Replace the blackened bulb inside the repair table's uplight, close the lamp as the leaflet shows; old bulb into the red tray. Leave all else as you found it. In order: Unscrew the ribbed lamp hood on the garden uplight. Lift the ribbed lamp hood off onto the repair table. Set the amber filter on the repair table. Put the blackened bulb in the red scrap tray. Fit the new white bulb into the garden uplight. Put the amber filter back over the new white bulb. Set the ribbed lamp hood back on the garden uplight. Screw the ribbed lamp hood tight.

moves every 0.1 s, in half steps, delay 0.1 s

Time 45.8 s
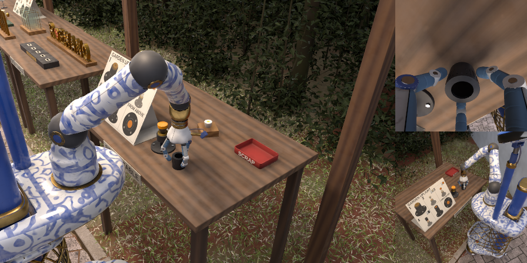C532 R491702521500600500444500417061t500463646i533519647m466519647e474588460

hold
R500496500
R500488500
R500476500
R500460500
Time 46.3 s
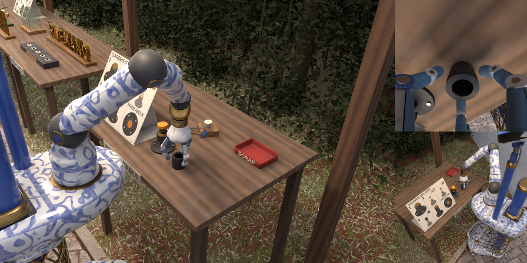C532 R491700521500600500444500417067t500459646i536521647m464520647e473587460

R497442505t500504500i496498500m505497500
R489424517
R481420535t500504500i496498500e472472504
R469432554t500501500i499499500
R460448570t500504499i494496498m506497498
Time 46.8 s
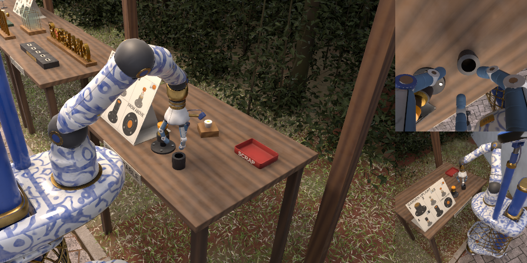C532 R488682526500600500444500417058t500463646i532519647m469518647e466580459

R454462582t500499500i499500500m501500500
R452474582t500504500i494497499m506497499
R453486578t500500501i500500501m498501501
R461500566t500502500i497498500m503498500
R474510549500500500500t500500501i502501501m497501501
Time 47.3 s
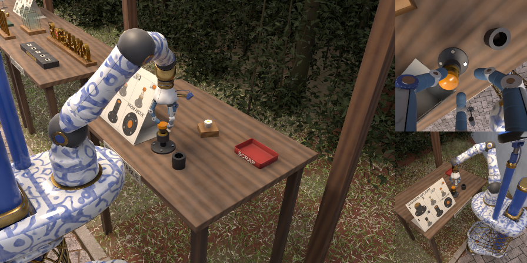C532 R476675547500600500444500417051t500466646i528517646m472516646e465578472

R484520530m498501500
R492530512
R498530500t500505500i496497500m505498500
R500522498t500506500i495497500m504498500
R500514500t500506500m504498500
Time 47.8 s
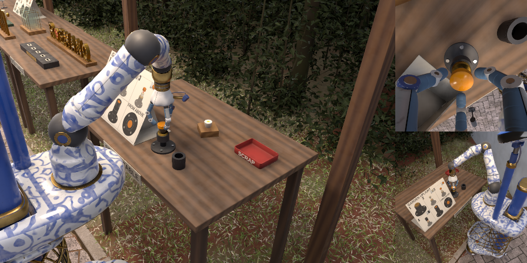C532 R473682552500600500444500417046t500469647i527515647m474515647e468581481

Rt500506500i495497500m504497500
Rt500506500i495497500m504497500
Rt500506500i495497500m504497500
Rt500504498i495497498m504498498
Rt500508496i490494495m510495495
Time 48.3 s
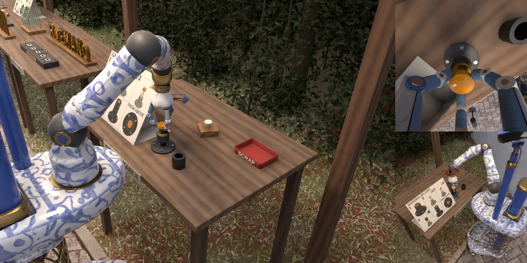C532 R473682552500600500444500417038t500475648i523514648m476514647e468581481

Rt500512494i485491492m515492493
R500498500i486492493m514492494
R500496500t500511496
R500488500
R500480500
